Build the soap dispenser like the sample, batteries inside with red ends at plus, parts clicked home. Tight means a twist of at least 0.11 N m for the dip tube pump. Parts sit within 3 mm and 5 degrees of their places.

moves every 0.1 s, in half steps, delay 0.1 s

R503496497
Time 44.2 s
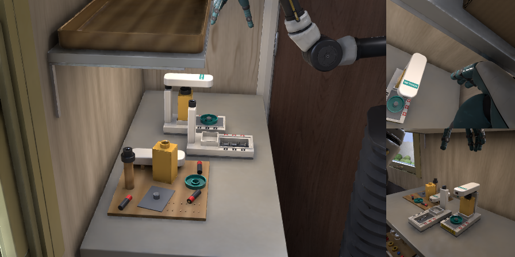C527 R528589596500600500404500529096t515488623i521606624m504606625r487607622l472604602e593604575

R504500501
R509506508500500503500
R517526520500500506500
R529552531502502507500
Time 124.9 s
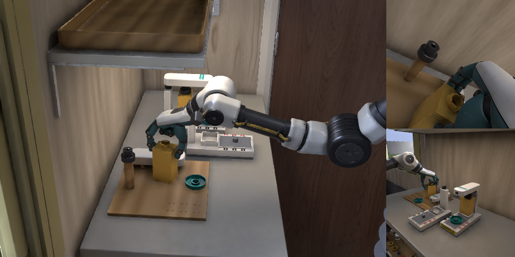C527 R482652513483598506407482533053t515511625i523579626m507579625r490541566l479539559e587623479

Ri500499500m499500500
Rt501516498i500493499m499493498r500500499l500500499
Rt502533493i499486497m499484496r500500497l500500497
Rt504544487i498479495m500480494l501500497
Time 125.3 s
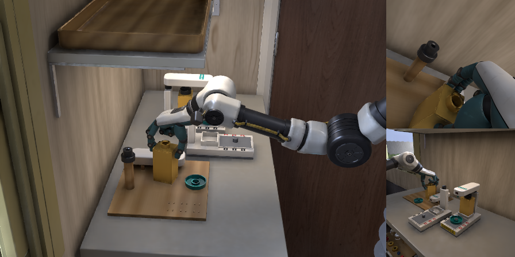C527 R482652513483598506407482533050t515513624i524577625m506578625r490541564l479539558e587623479

Rr500500497
R504488496500502500500t504543486i498477495m500478493r500500497l501501498
R507472493500506500500l501501498
R517450488499516501500r500500497l500500498
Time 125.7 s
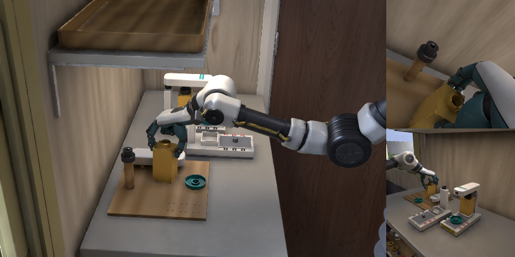C527 R482651513484598506407483534048t515514624i524577625m507577625r491541561l479540555e587623479

R532430484496532501500l500500498
R545428499496548501500r499500497l500500498
R553442532499558501500
R555468564501558499500r500501498l500501498
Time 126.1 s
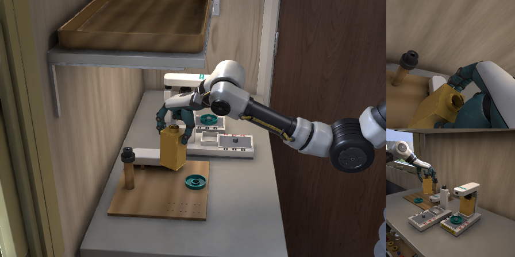C527 R489638513484598508419482557048t516514625i524577625m507577625r490540558l479540553e588625475

R554486588503554497500
R555494592504552496500
R562492588503554494500r499501499l500501499
R565490580501558496500
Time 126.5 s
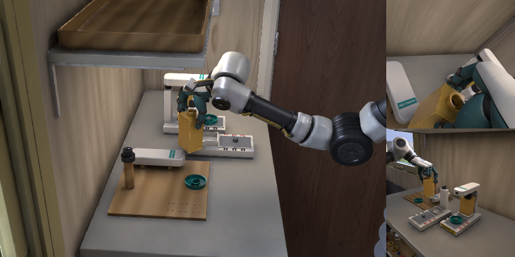C527 R500636531490598514447483583048t516514625i524577625m507577625r490541557l479541551e589624481

R559486574500562497500
R548488574500560497500
R532494579500558500500
R518502570500546500500
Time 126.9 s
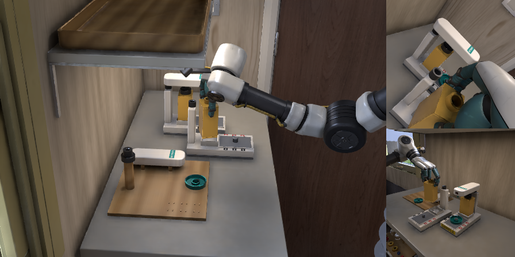C527 R511634547498599516486484598048t515514625i524577625m507577625r490542556l478541551e588620489

R509506551501532501500
R503506525501516501500
R503500508500506500500
R503496500500502500500
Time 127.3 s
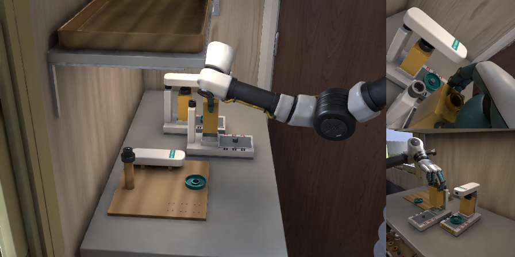C527 R513636557501599516506484598048t516514625i524577625m507577625r490542556l478541551e582614492

hold
hold
R503502494503500503500
R504510493506500506500
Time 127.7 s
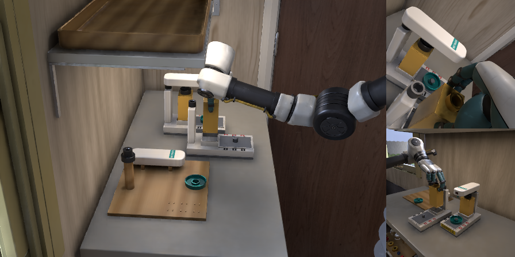C527 R513637557501599517507483598048t516514625i524577625m507577625r490542556l478541551e583614492

R507518490510500510500
R507522490510500513500
R506520491
R506512494
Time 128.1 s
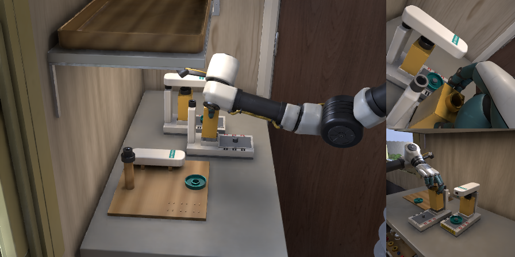C527 R514641556494597522508478597048t515514625i524577625m507577625r490542556l478541551e588619491

R507504493
R507502490499498499500
R503500494496500496500
R500500500493500493500
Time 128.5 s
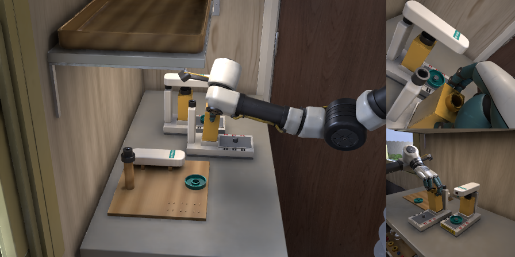C527 R514643555495597522508479597048t516514625i524577625m507577625r490542556l478541551e589620491

R496500504490500493500
R494502506490500493500
R496504504493500493500
R497504503
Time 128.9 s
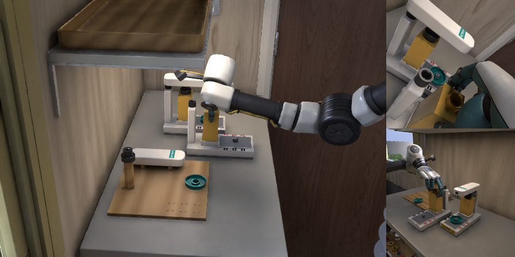C527 R513644556500599516507484598048t516514625i524577625m507577625r490542556l478541551e585617491

R497502500
R500500500
R501498499
hold
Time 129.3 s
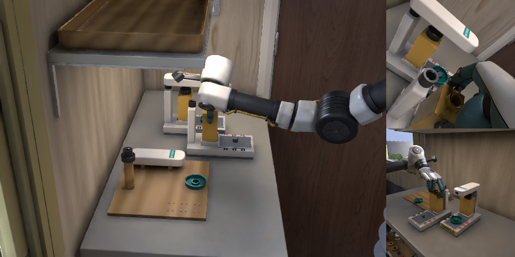C527 R513645557501599515507485599048t516514625i524577625m507577625r490542556l478541551e583615491

R501496499
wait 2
R503502497
R503510497499500501500
R503516497
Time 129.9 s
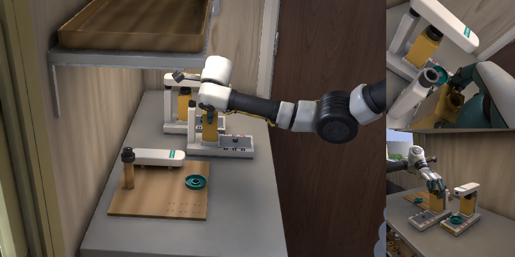C527 R513646557501599515507485599048t516514625i524577625m507577625r490542556l478541551e584615491

R503520497
R503526497
R501532499
R501534499
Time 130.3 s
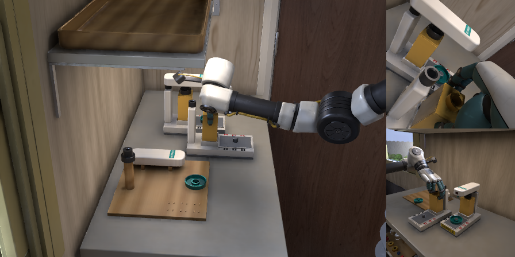C527 R513647557499599516507485599048t515514624i524577625m507577624r490542556l478541551e584615491

hold
hold
R501518496t502523496i499489498m499489498
R501506496t501500500i501500500m500500501
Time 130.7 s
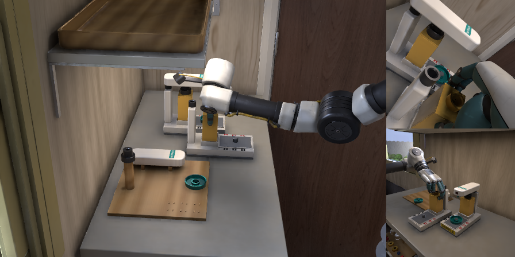C527 R513647557499599515507485599048t515514624i524577625m507577624r490542556l478541551e584615491

R500504497t500498500i500502500m500502500
R501502496i500501500m501501500
R503490494t500499500i500503500m500503500
R501474493501498499500t500494499i500507500m500506500r500499501l500499501
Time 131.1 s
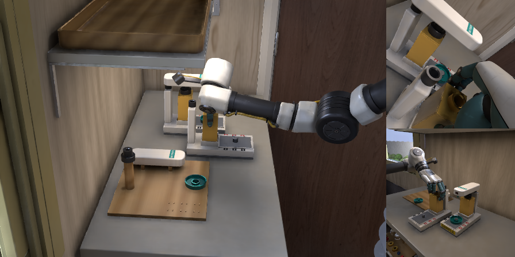C527 R513648557500599514507486599053t515511624i524579625m507579625r490542556l478541551e584616491

R501450484501494499500t500490500i500512500m500512500r500497503
R497432472500486500500t500494500i500508500m500508500r500499506l500499504
R491430446499468501500i500503500r500500505
R483448422497454500500t500502500m499500500r500500504l501499506
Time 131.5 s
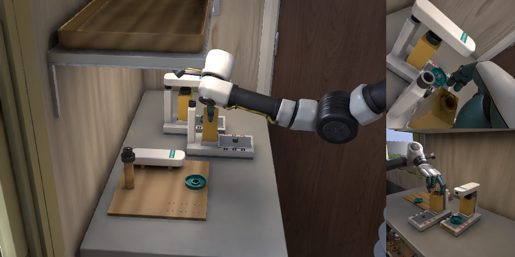C527 R512639554500599515502485599071t515503624i524589625m507589625r490540559l478540552e584616491

R479492410496446499500
R476534413493446499500r500500502l501499504
R476562416490446496500r500500502
R479566418490448496500r500500502
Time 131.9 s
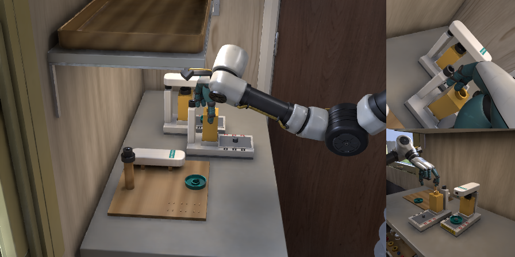C527 R507639535496599510462490592070t515504624i524589625m506589625r490540564l479539559e591624484

R486564414493448496500r500500502
R489558408493446496500
R490554412493450496500
R490552424494456494500
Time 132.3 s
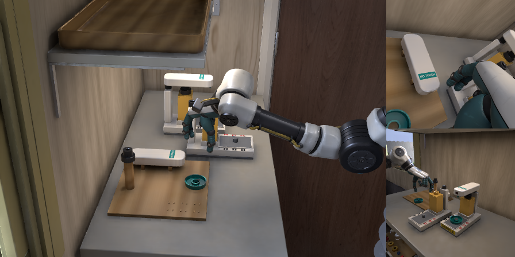C527 R504651519497600504434495575070t515505624i524589625m506589625r490540566l479539559e595628478

R492544445496468496500
R495530468497482497500
R500512486499492499500
R501502493
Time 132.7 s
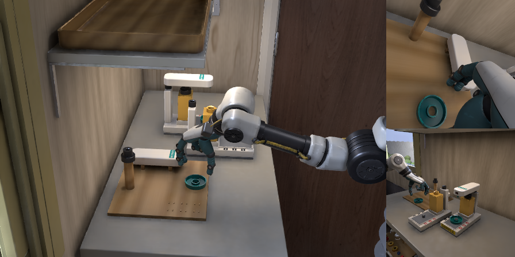C527 R502661508500600500418500557070t515505624i524589625m506589625r490540566l479539559e597631473

hold
R501496499
hold
R501502499
R501514499
